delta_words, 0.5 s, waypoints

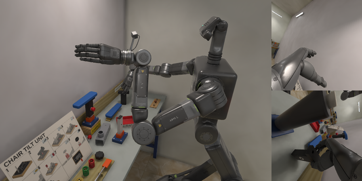R -79 701 1446, -50 87 -1, 3 0 -100, 35, tips 15 19 125, 23 70 126, 6 67 126, -10 40 66, -21 39 60. L -190 196 762, -91 22 35, 42 48 77, 96, tips 15 12 123, 21 -106 124, 4 -106 125, -13 -107 122, -28 -104 102. Base. Camera 1604, 1 43 90, 100 -3 0

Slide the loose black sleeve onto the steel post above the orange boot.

R right 0 close 18t501517497i500491499m500491497r500500498l501501498 L right 0 B500500500
